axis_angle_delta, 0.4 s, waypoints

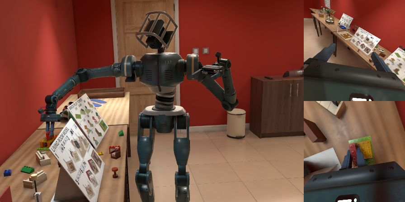R 410 -637 92, 32 0 -95, -1 -100 0, 15. L 417 281 433, 80 -56 -22, -57 -82 3, 110. Base. Camera 2032 313 672, -96 -18 -22, -18 98 -4

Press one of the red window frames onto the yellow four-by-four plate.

right position: 0.1 0.0 -0.5; rotation: 0.55 0.83 -0.05 0.5; gripper: 0.0
left position: 0.0 0.0 0.0
base: 0.0 0.0 0.0
